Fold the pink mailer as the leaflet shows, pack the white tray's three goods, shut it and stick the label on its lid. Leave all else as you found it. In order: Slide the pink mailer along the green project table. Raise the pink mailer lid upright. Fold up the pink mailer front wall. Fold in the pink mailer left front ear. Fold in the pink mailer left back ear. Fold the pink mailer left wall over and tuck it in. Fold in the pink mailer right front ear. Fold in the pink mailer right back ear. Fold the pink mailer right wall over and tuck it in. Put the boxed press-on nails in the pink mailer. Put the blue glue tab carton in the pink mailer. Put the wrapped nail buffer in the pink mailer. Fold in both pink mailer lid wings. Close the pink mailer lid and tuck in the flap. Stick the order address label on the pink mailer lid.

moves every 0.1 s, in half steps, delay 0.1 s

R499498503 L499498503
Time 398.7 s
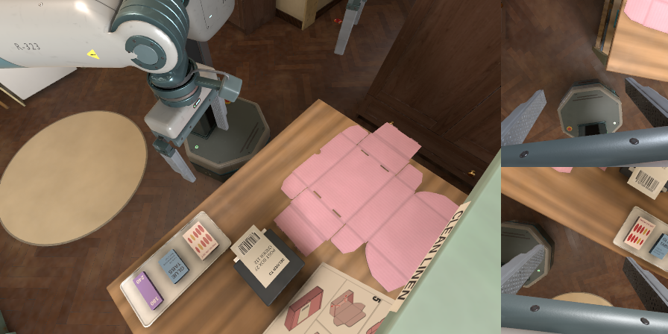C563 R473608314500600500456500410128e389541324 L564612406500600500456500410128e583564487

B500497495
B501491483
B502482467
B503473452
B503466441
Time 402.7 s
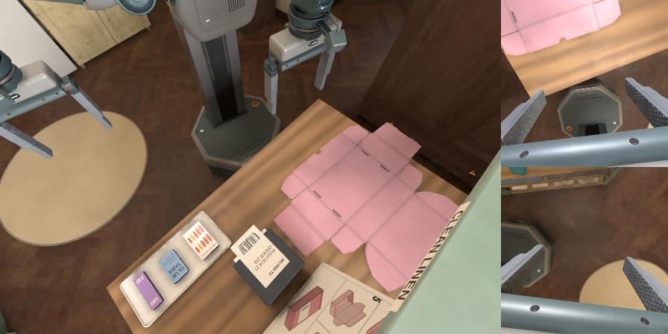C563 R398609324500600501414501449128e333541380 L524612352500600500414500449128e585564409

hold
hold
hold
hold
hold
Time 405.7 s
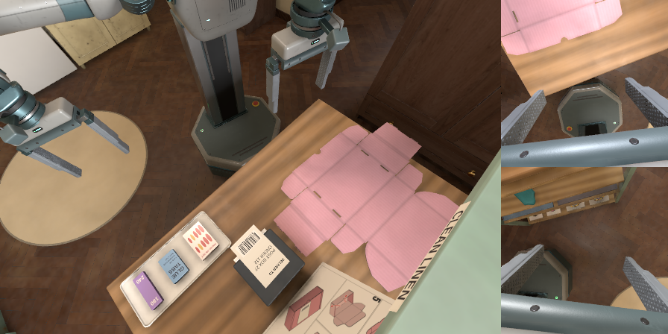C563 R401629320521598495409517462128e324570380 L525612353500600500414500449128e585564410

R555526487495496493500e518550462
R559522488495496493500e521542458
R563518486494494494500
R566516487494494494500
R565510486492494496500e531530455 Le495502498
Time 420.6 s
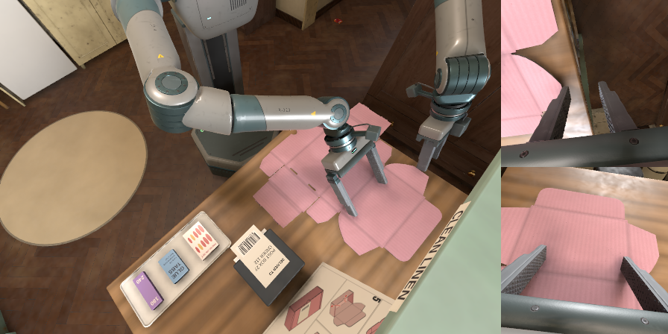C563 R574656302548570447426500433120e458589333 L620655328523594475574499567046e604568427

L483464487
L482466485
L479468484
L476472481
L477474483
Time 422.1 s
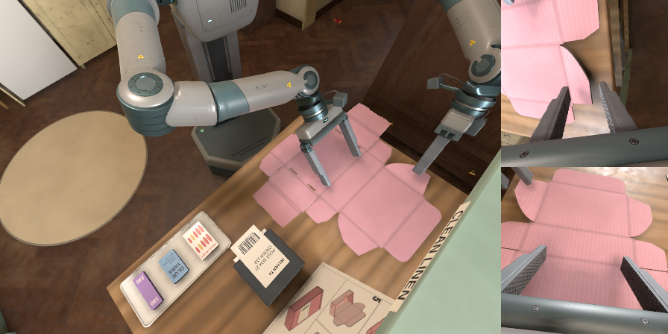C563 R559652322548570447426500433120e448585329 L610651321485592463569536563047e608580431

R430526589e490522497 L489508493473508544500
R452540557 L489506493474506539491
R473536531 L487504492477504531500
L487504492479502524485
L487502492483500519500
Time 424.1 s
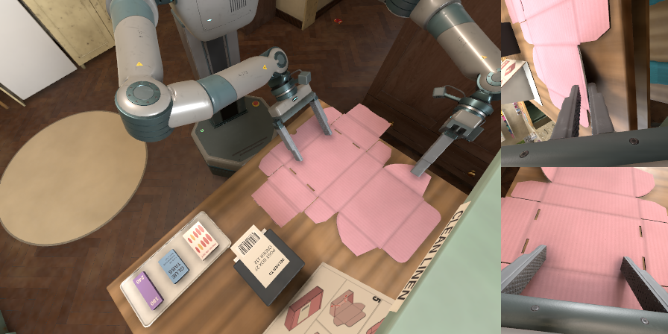C563 R543656344549569447426500433120e445590329 L606653318448563443548577541014e609599435

L494502494
L492502494502502499486
L490498495502500493500
L490494497503500490500
hold
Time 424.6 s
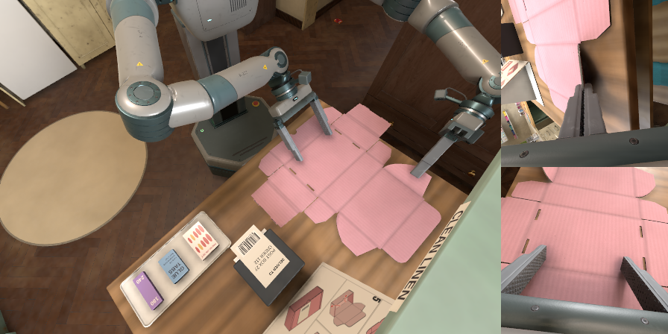C563 R543656344549569447426500433120e445590329 L606653317446562443547578541002e607600432

hold
hold
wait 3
L494486502489500500500
L496472506478500499500
L495460510468502499500
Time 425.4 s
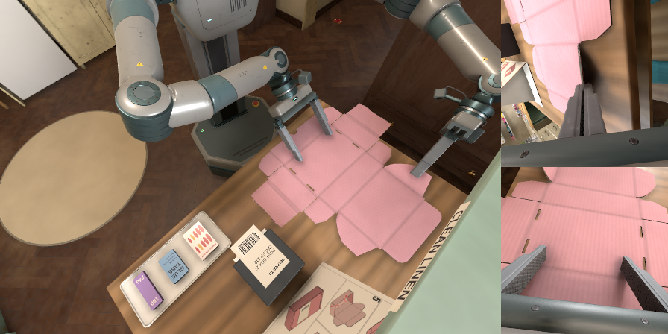C563 R543656344549569447426500433120e445590329 L606653317448564444549577541002e608599433

L495452515460504499500
L491446518451506500500
L487440524443508501500
L479438531438512499500
L472438535435516497500
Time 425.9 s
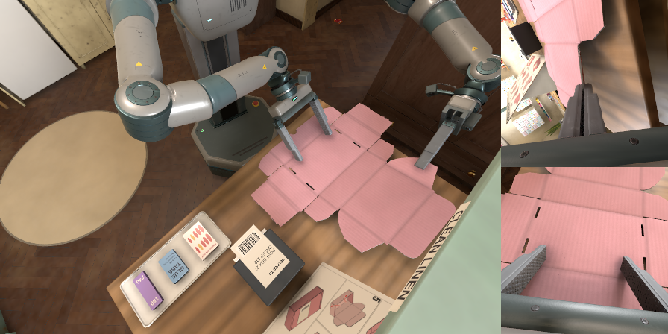C563 R543656344549569447426500432120e445589328 L605644319447545428552584515002e616606449

L466440542435520496500
L457444547434526494500
L450450552433528490500
L445456555436530487500
L440462559436532482500
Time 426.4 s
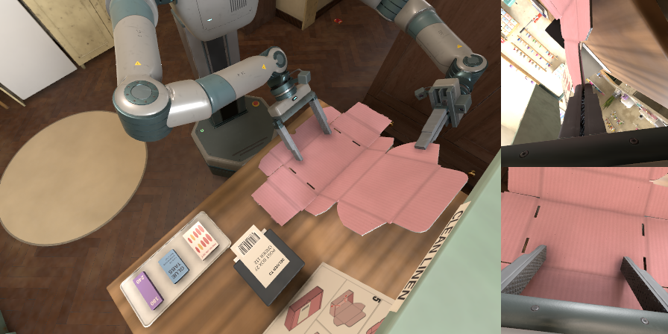C563 R543656344549570448427500431120e445589328 L601632327440513421557577470002e616621461

L439468562439532477500
L436476565441532472500
L434484566443530469500
L434492566444532469500
L434502566446534466500
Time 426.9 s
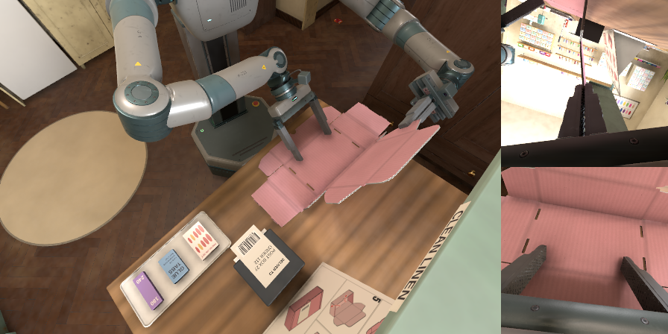C563 R543656344549570448427500432120e445589328 L591626338427494432560542432003e612632465

L433510562446538462500
L435522561447540459500e487500462
L440536557450544456500
L446548551454544453500
L453558542459542451500
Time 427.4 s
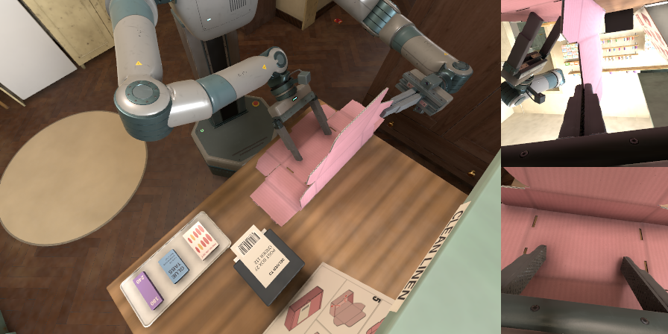C563 R543656344549569447426500433120e445590329 L579625351411494455546495411002e609634461

L461564535463538449500
L471564527466530451500
L479564520469522456500
L488564513477516464500
L494558508488514472500
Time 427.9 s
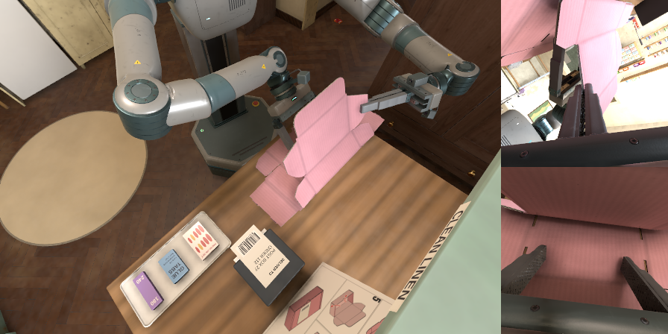C563 R542656344549569447426500433120e445590329 L570631358403511476518464409003e609630454

L499550503
hold
L504538499504502488500
hold
hold
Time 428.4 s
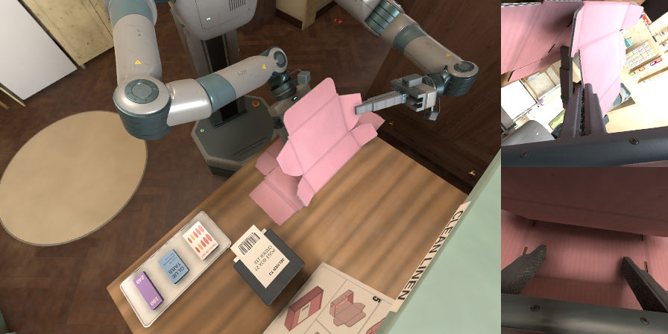C563 R542656344549569447426500433120e445590329 L568635360404519481507453412002e608630453

hold
hold
hold
hold
hold
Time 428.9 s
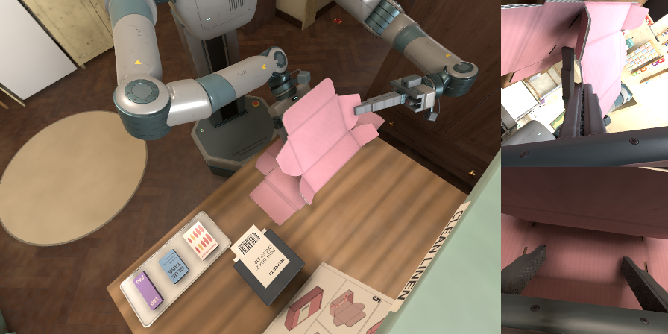C563 R542656344549569447426500433120e445590329 L568635360404520482506453412002e608630452

hold
R499516498
hold
R499516498503500503503
L511512494502494495500
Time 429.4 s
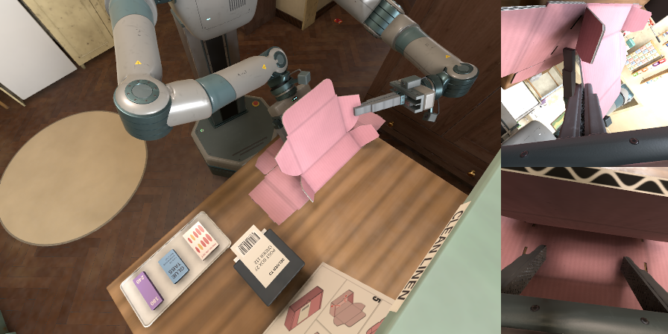C563 R543656344549569447426500433120e445590329 L568636360404520483506453412002e608630452

L513496493502486499500
L516478490499480504500
L519464489496472508500
L523458486490470508500
L524460483486468507500
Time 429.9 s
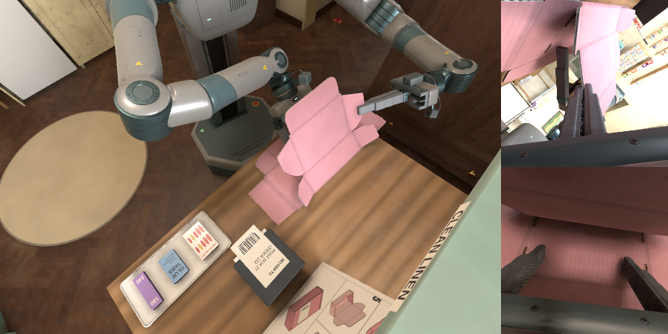C563 R543656343549569447426500433123e445590329 L570634359404517476513452413002e610631457

L526462478484468510500
L530468470483466512500
L537474461503466527500
L549474447532466548500
L558476435559466566500
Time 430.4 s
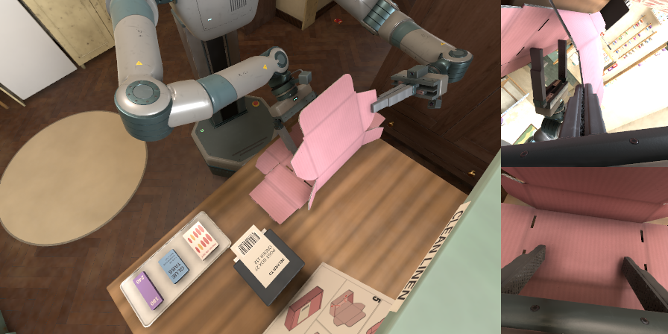C563 R543656343549569447426500433123e445589328 L576627354412505453538448423002e610636466

L562482429575468573521
L550488442564474560500e509484497
R496516501 L528496465541484537500e507488502
hold
hold
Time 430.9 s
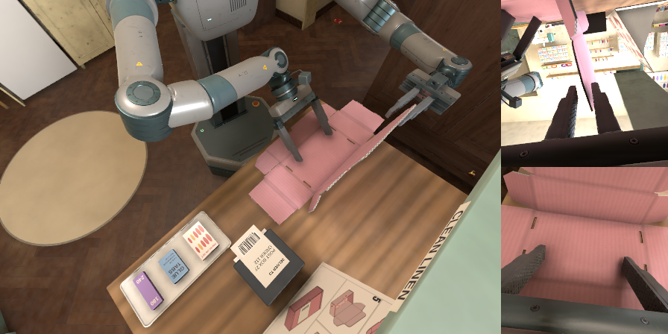C563 R543656343549569447426500433123e445590329 L586623342423492437563504423023e610635465

R495498491506500506500 L514504514502498499500
R494474477510500511500 L534506537503500497500
R486468443523502524500 L528508562514500480500
R475472411539502537500 L495508582534502458500
R464484392551504548500 L452508593549504436500
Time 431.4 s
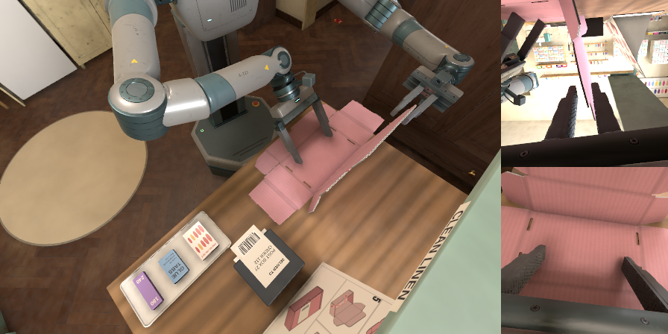C563 R542654340544575450426499433123e443585328 L591625346424496435565507424023e613633470

R462494386556504550500 L423512593561504425500
R464500392555502548500 L403522585565504420493
R468502403551502543500 L382532574568502417500
R473502423542502534500 L364540561569502412491
R481500454526500520500 L352542550569502412500
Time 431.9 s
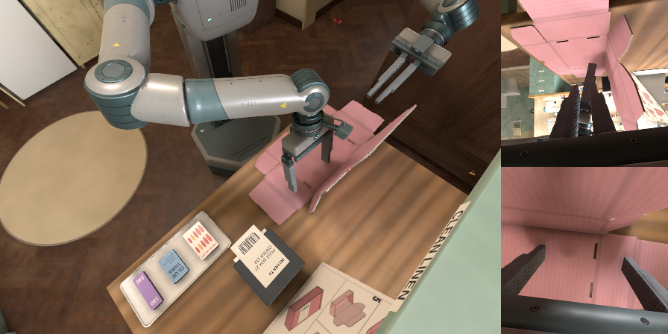C563 R535653317513597481425497434123e442577328 L575628364435556448565506424016e625607482

R488500479512500511500 L351542540565502415491
L359542533561502421500e424398266
Re510496503 L367544526555500428500e394394266
L385552511543500442500e386416298
L402564494531500457500e391464337
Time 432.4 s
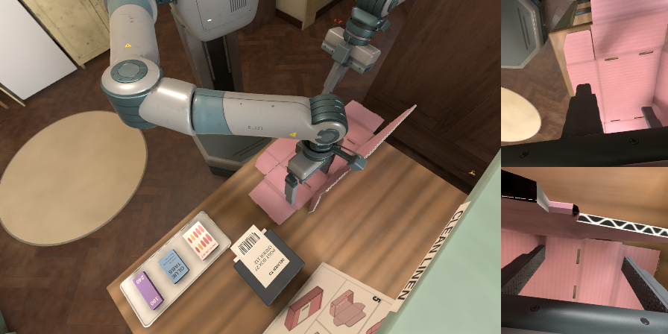C563 R533654311503600493425498434123e447578329 L546638372481597486566502425000e615585443

L427574479519500474500e412510385
L444576469e437532423
L465560474
L481532483
L492512494
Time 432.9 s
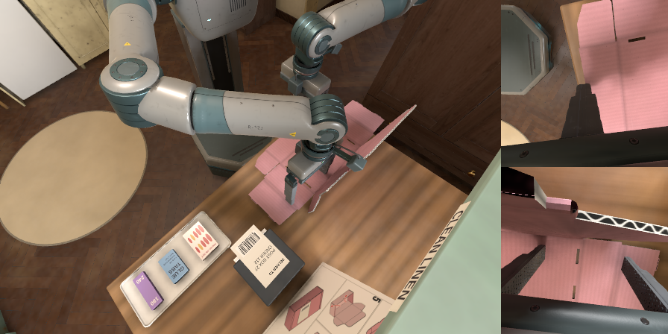C563 R533654311503600493425498434123e447577329 L531651368500600500566500425000e598583419

hold
hold
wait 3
L501498502
hold
L501500502
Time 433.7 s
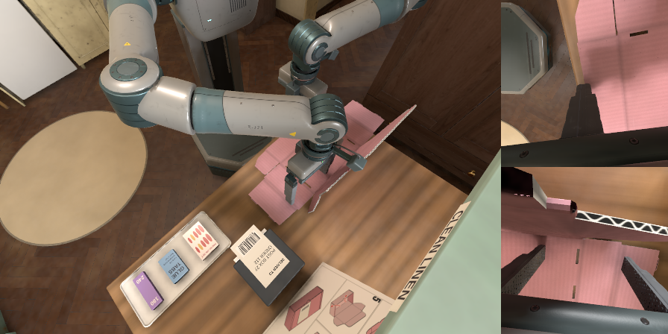C563 R533654311503600493425498434123e447577329 L530653367500600500566500425000e597584418

hold
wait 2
R496512508500498500500 L483498512500496500500
R491524512502496499500 L471500519500494500500
R488536515502496499500 L472512516500494500500
R488536515502496499500 L486526507
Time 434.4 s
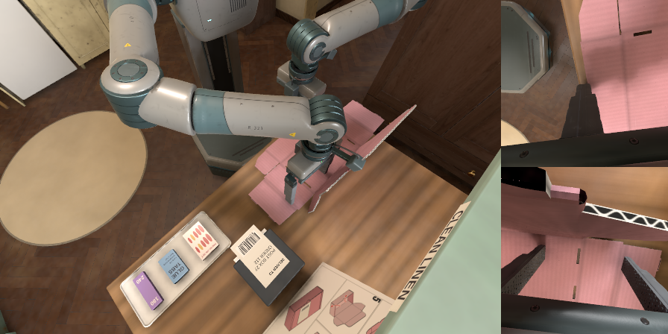C563 R533655312503600493425498434123e447578329 L529653368500600500567500426000e597584418

R491526512500496500500 L496532501
R495518510501496502503 L502530499
L508522493
R496518508 L511510490
L511496490
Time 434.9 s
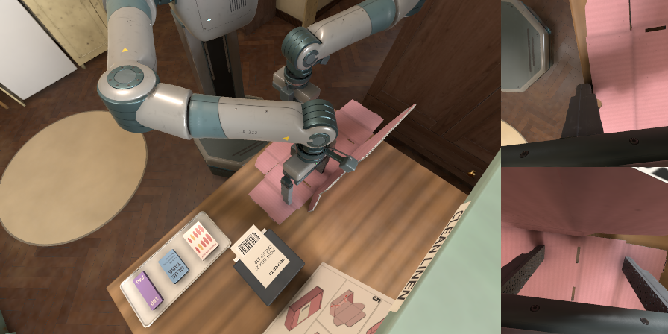C563 R532658313505600494427500432125e444580328 L526659369500600500568500427000e596587417

L508488493
L508480493
L508474493
L509468490
L511466488
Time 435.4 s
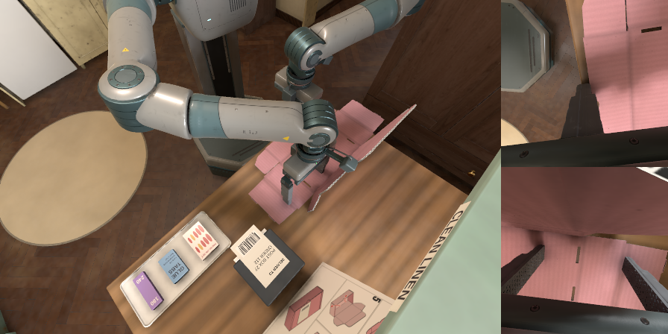C563 R532658313505600494426500432126e445580328 L527657368499600501568501427000e596587417

R496518508499498503500 L514460486
L519458483
L526456478
L534458475
L541462471
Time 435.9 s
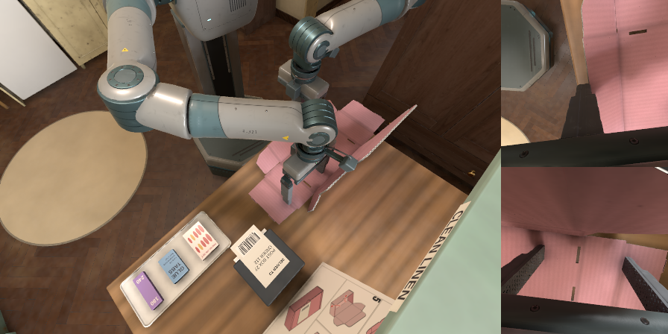C563 R532658313506600494426500433126e444580328 L530650366499600501568501427000e597582418

L548468468494498496500
L553476464491498493500
L557486463487498488500
L557500463486498484500
L555510464483500483500
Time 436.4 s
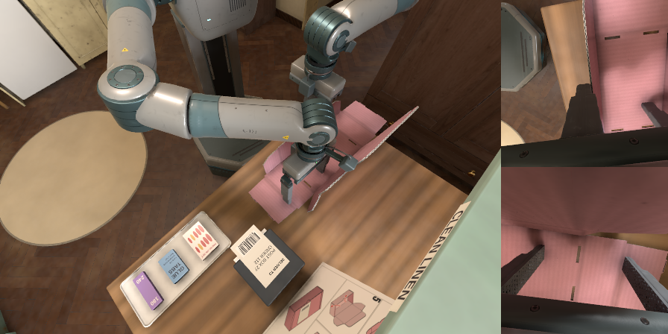C563 R532658313506600494426500433126e444580328 L538644360502600497568497427000e598579419

L550520467481500481500
L545528471480500479500
L538534476479498478500
L529538481480498479500
L522538484483498481500
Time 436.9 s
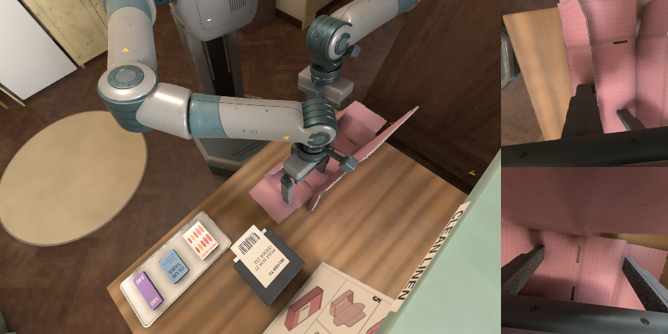C563 R532658313505600494426500433126e444580328 L547648353514598485567479428000e600579421

L517534488484500484500
L514534491490500489500
L512536492494500494500
L513536493
L511538494
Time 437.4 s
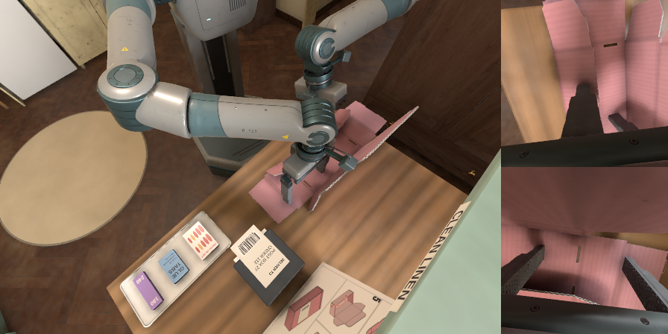C563 R532658313506600494426500433126e444580328 L549651351523594474564465432000e600581421

hold
hold
hold
hold
hold
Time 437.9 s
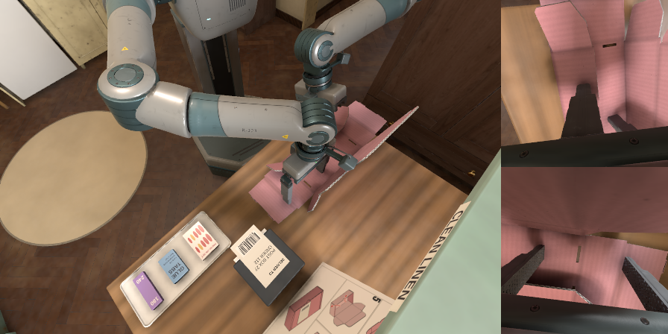C563 R532658313506600493426500433126e445581328 L550653350525593472564463432000e600582421

hold
hold
hold
hold
hold
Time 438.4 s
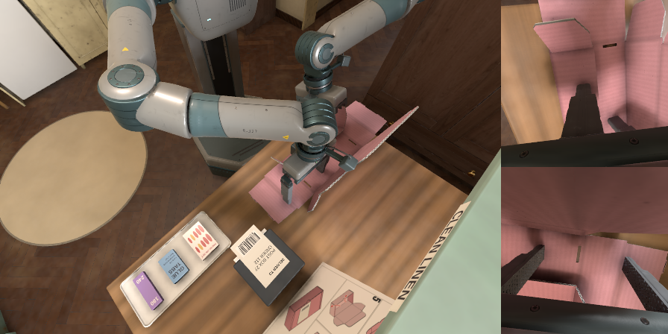C563 R532658313506600494426500433126e445580328 L550654349524593473564463432000e600582420

hold
hold
hold
L503494509504514501500e508488510
L502474518505528502500
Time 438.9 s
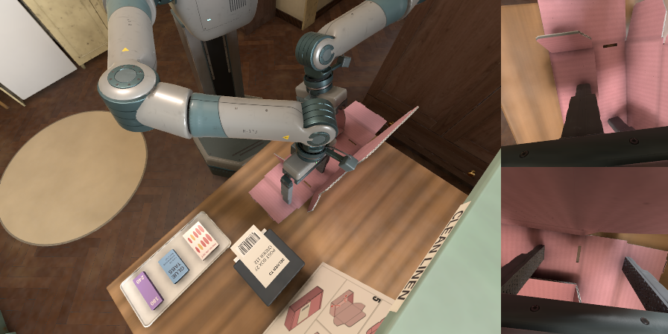C563 R532658313505600494426500433126e445580328 L551654349524593473564464432000e600583420

L497460533507542502500
L489454546508548504500
L479464560508554504500
L476480570508558504500
L481500577510560503500
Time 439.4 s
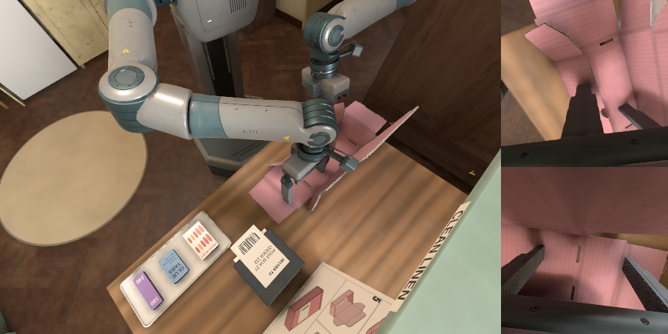C563 R532658313505600494426500433126e444581328 L549648356515595471544468416000e605577427

L486516579510558503500
L495524582508552504500
L504524583506542504500e542510570
L508522578505534502500e535508564
L508516565505526502500
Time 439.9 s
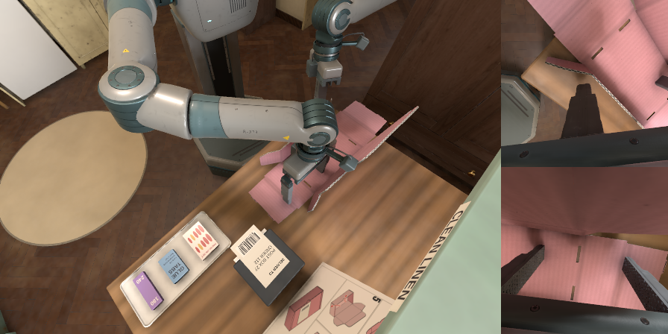C563 R532658313505600494426500433126e444581328 L547650372502596473509473404000e613579440

L505512543
L504504522503508501500
L501502508
hold
hold
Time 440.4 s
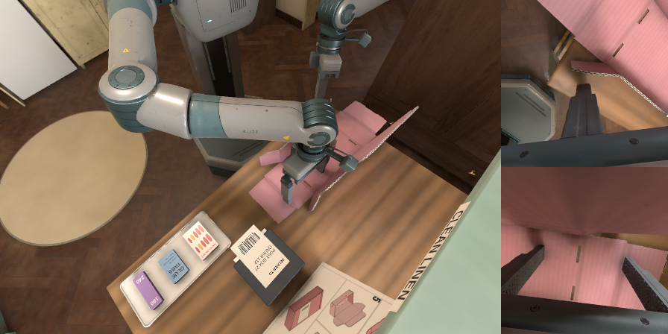C563 R532658313505600494426500433126e444581328 L548653380498597475498474403000e617580447

hold
hold
hold
L497500499
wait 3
L531500504500504500500
L563498505500508500500
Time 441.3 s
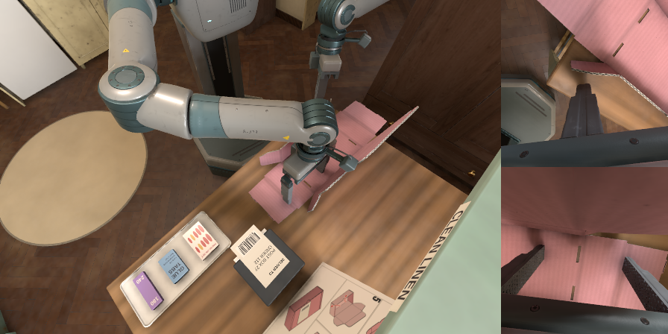C563 R532658313505600494426500433126e444581328 L548653380498597475498475403000e617580447

L587494495501516502500
L591490474501524502500
L576492445501530502500
L555496421501534504500
L524504407501536504500e479504448
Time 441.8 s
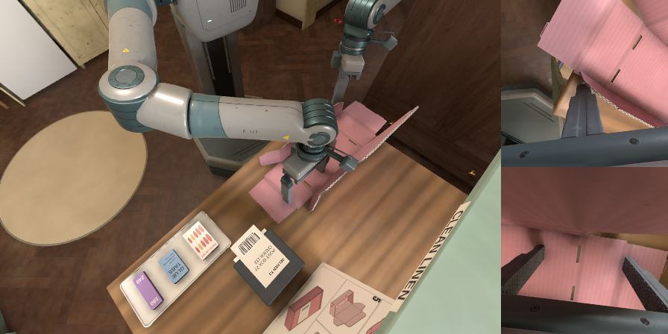C563 R532658313505600494426500433126e444581328 L562652378495597476488475404000e622580457

R495518504 L497512401499538504500
L469516413499538503500
L450516431499534503500
L440514456499528503500
L440512475499524503500
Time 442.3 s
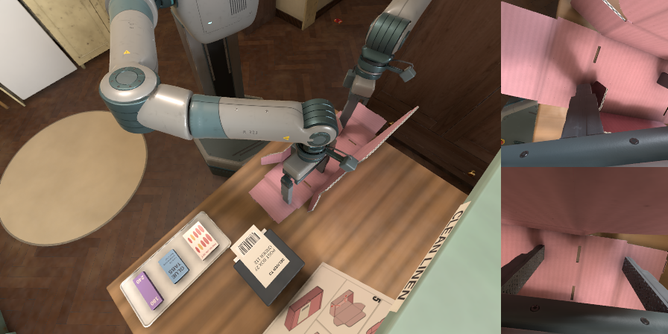C563 R532658313505600494426500433126e444581328 L563654359485597480463476410000e616582445

L442510491500522500500
L448508502500520500500
L461504503
hold
hold
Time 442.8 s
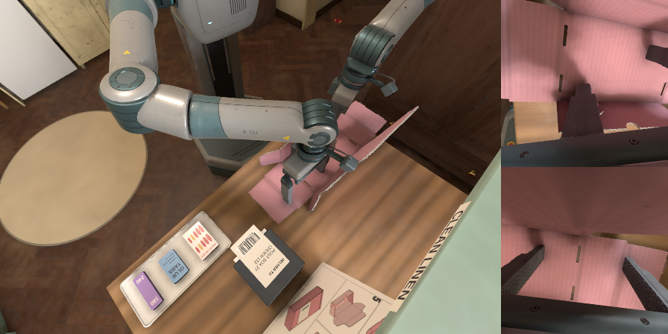C563 R532658313505600494426500433126e444581328 L552656356482597482450475417000e612584438

L502496499498502501500
L529480492488502502500
L562464482477502502500
L597456480469502502500
L619458483465502502500e547502598
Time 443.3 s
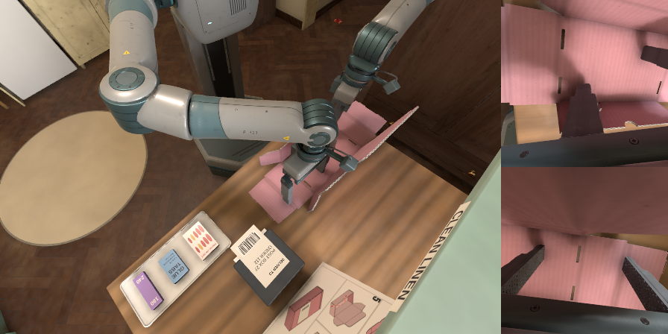C563 R532658313505600494426500433126e444581328 L555654355481596478448471419000e614584441

L626452498463504503500
L626442508462504501500
L622444497466504501500
L615454470475502500500
L592478431
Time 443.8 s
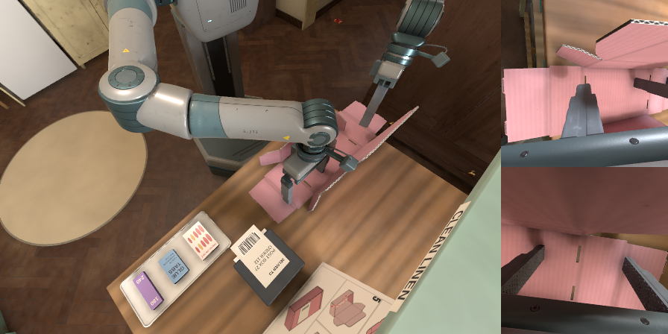C563 R532658313505600494426500433126e444581328 L579644354478587455447451431000e624585464

L563504408
L530542422
L506568456
L491568510e500530506
L479548550e511514538
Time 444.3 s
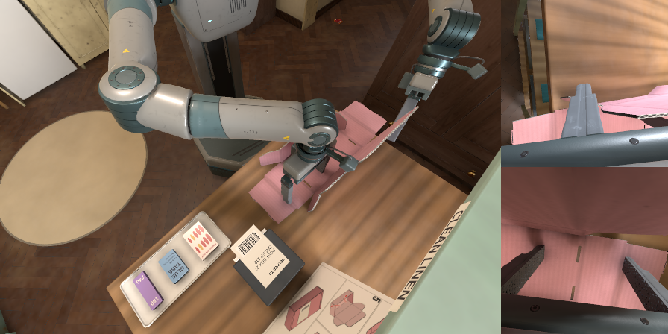C563 R532658313505600494426500433126e444581328 L592646340477584450447447434000e622589458

L460520573
L438504577
L415498553
L401504525
L398512487
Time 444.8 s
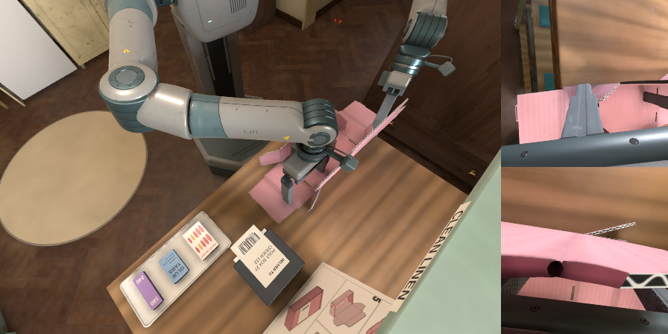C563 R532658313505600494426500432126e444581328 L584652352478583449447446434000e624590467

L408518461
L432518446
L457514443
L480510443
L493506445
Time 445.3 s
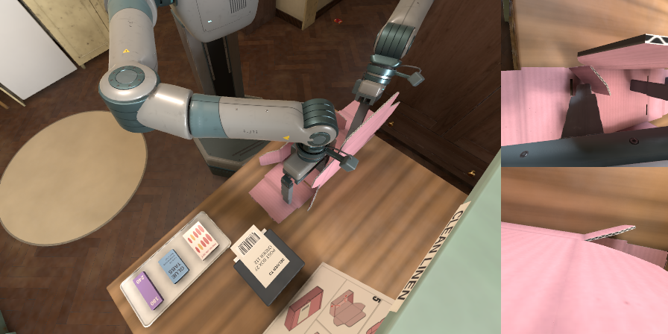C563 R532658314505600494427500432126e444581328 L568655346478584450447447434000e621592455

L499504460
hold
hold
L497494499
L491472510511504494500
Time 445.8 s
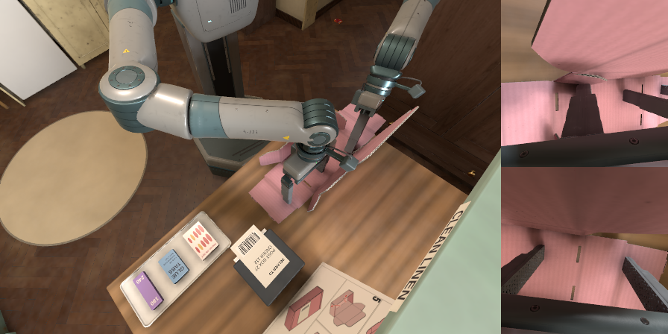C563 R532658314505600494427500432126e444581328 L567655339478584450447447434000e618593449

L481442524523510486500e483436457
Re509506501 L481412536533514480500e475406447
L492396549538516476500e475396454
L519410572538518476500e483408476
L543434591537518474500
